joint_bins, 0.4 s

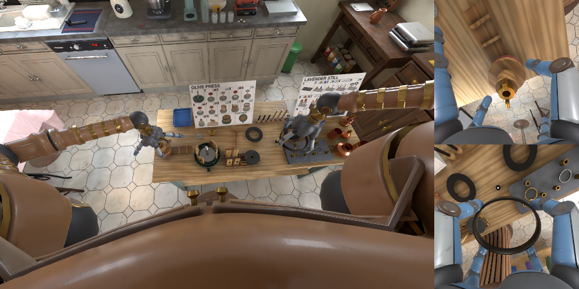R joints 80 104 -131 129 74 -49 -146, 421 -463 1022, 0 0 -100, -96 -27 0, 140, tips 0 -79 180, 79 0 179, 0 80 179, -80 0 179. L joints 65 74 -123 114 60 -68 78, 515 303 897, 0 0 -100, -95 -31 0, 116, tips 0 68 179, 146 0 157, 0 -67 179, -146 0 157. Torso joints 521. Base. Camera 96 -8 1743, 42 -5 -91, -11 -99 0

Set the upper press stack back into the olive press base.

128 128 128 128 128 128 128 163 128 128 128 128 128 128 128 128 128 128 128 128 127 120 123 118 122 133 125 151 128 128 128 128 128 128 128 128 128 128 128 128 128 128 128 128
